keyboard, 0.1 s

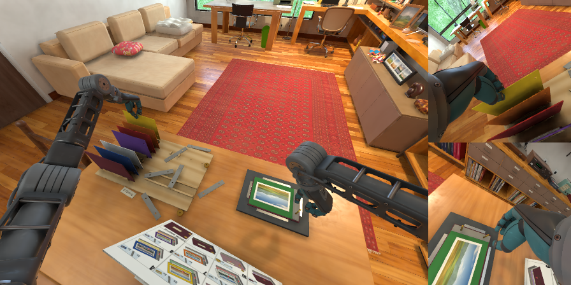R 299 540 203, -13 99 5, 83 14 -54, 22, tips 15 28 124, 24 65 125, 7 65 125, -10 40 66. L -369 495 612, -1 100 -5, -37 -5 -93, 0, tips 15 -40 124, 23 -52 125, 7 -52 125, -10 -42 58. Base. Camera 668, 0 75 66, 100 0 0

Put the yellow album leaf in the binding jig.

R> a12 r4 s14 i1 e3 j3 x1 L> r20
